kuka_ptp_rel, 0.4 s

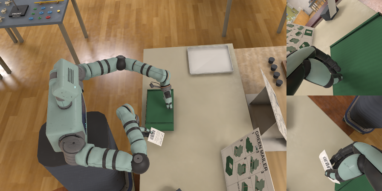R joints 88 46 -75 129 110 -127 -21, 429 -114 205, 86 -25 -44, -45 5 -89, 7, tips 13 31 105, 18 54 105, 4 48 105. L joints 66 41 -52 74 116 -76 -26, 567 102 103, 0 0 -100, -15 99 0, 4, tips 13 -32 103, 17 -48 105, 4 -49 105. Torso joints 240. Base. Camera 425 -829 1519, 0 59 -80, 98 -15 -11

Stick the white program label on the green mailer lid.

R: PTP_REL {A1 -0.12, A2 -0.06, A3 0.04, A4 -0.20, A5 -0.10, A6 0.02, A7 -0.20}
R: GRIP(0.0)
R: SET_thumb({thumb_x 0.1, thumb_y 3.3, thumb_z -0.9})
R: SET_index({index_x 0.0, index_y -1.6, index_z 0.0})
R: SET_middle({middle_x 0.0, middle_y 0.3, middle_z -0.9})
L: PTP_REL {A1 0.60, A2 0.65, A3 0.27, A4 0.34, A5 0.91, A6 -0.91, A7 0.59}
L: GRIP(8.3)
